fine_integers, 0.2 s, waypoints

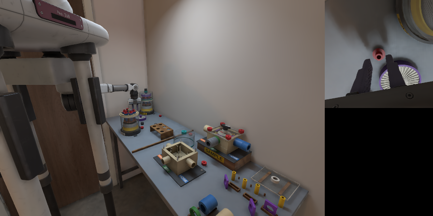R 877 -59 55, 0 0 -100, 43 -90 0, 26. Base. Camera -359 -486 491, 94 13 -31, 13 -99 -2
87654,-5926,5520,30619,6952,-15,2577,0,0,0

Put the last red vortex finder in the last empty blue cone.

87625,-5967,4470,30632,6963,-4,2577,-1,-2,0
